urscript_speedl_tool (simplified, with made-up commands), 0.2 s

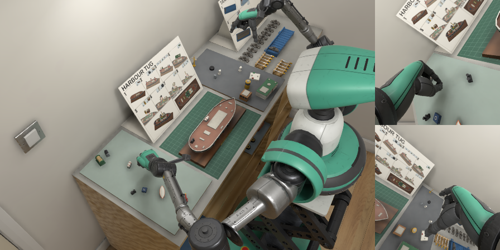R 241 820 1176, -1 100 0, -83 -1 55, 72, tips 15 -12 123, 15 105 124, 6 44 74, -9 40 66, -21 39 60. L -149 1100 689, -18 98 11, 48 19 -86, 0, tips 15 -40 124, 16 -56 126, 6 -45 65, -10 -41 58, -22 -41 53. Base. Camera 1155, 0 77 64, 100 0 0

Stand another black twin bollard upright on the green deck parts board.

right: speedl(in_tool([0.000, 0.000, 0.000, 0.00, 0.00, 0.00]), a=5)
right: rq_move(65)
right: set_thumb([0.000, 0.000, 0.000])
right: set_index([0.000, 0.000, 0.000])
right: set_middle([0.000, 0.000, 0.000])
right: set_ring([0.000, 0.000, 0.000])
right: set_little([0.000, 0.000, 0.000])
left: speedl(in_tool([-0.014, -0.013, 0.000, -0.12, 0.79, -0.34]), a=5)
left: rq_move(255)
left: set_thumb([0.000, 0.000, 0.000])
left: set_index([0.000, 0.000, 0.000])
left: set_middle([0.000, 0.000, 0.000])
left: set_ring([0.000, 0.000, 0.000])
left: set_little([0.000, 0.000, 0.000])
set_base([0.000, 0.000, 0.00])
